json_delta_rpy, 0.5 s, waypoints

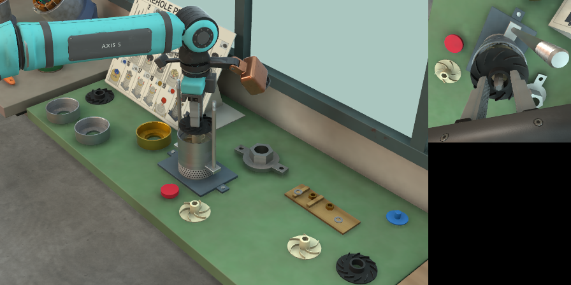R 830 -175 959, 0 0 -100, 72 69 0, 31. Camera 85 -1229 1779, 50 66 -57, 80 -60 0

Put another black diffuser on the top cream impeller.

{"arm": {"position": {"x": -0.5, "y": 0.2, "z": -36.9}, "rotation": {"roll": 0.0, "pitch": -0.1, "yaw": 0.0}, "grip": 0.22}}
